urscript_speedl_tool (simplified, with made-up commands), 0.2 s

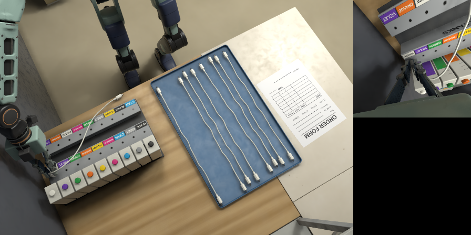R -413 1048 104, 16 88 -44, 95 -1 32, 12. Base. Camera 1160, 0 96 26, 100 0 0

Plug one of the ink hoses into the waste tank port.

speedl(in_tool([0.032, 0.007, 0.047, 0.00, 0.00, 0.00]), a=5)
rq_move(255)
set_base([0.000, 0.000, 0.00])
